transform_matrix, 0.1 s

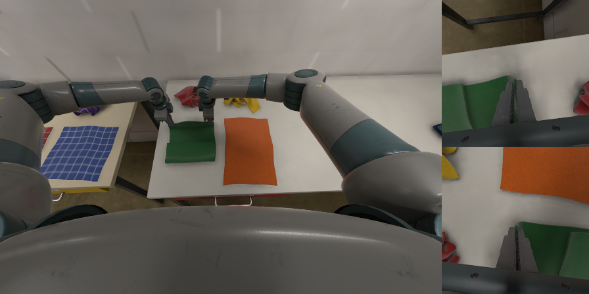R 638 59 862, 12 1 -99, -99 -4 -12, 4. L 626 271 862, 11 1 -99, 99 4 11, 6. Base. Head 0 62. Camera 122 2 1546, 47 0 -89, 0 -100 0
right matrix: 0.039 -0.992 0.120 0.638 -0.999 -0.038 0.009 0.059 -0.004 -0.120 -0.993 0.862; gripper: 0.004
left matrix: -0.045 0.993 0.109 0.626 0.999 0.044 0.009 0.271 0.004 0.109 -0.994 0.862; gripper: 0.006
base: 0.000 0.000 0.000
head: -0.001 1.082

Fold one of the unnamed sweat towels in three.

right matrix: 0.039 -0.980 0.197 0.616 -0.999 -0.038 0.006 0.058 0.001 -0.197 -0.980 0.887; gripper: 0.000
left matrix: -0.045 0.980 0.195 0.603 0.999 0.043 0.012 0.270 0.004 0.195 -0.981 0.887; gripper: 0.008
